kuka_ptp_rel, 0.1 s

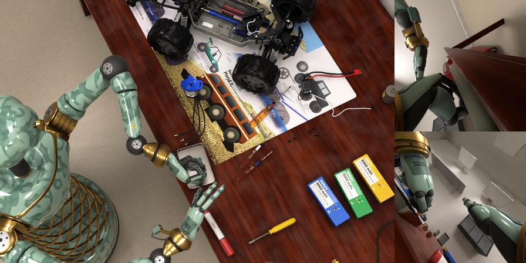R joints 96 15 90 55 19 -22 -112, 566 76 817, 51 73 -45, 11 46 88, 24, tips 46 87 63, 23 120 81, 3 127 89. L joints 140 41 49 120 -146 -55 26, 511 172 785, 77 55 -31, -59 81 -2, 0, tips 15 -32 90, 16 -44 92, 6 -37 55. Torso joints 340. Camera 682 -334 2443, -13 34 -93, 95 31 -2

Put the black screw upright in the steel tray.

R: GRIP(24.2)
L: PTP_REL {A1 -0.58, A2 -0.02, A3 -0.06, A4 0.28, A5 -1.27, A6 -0.52, A7 0.63}
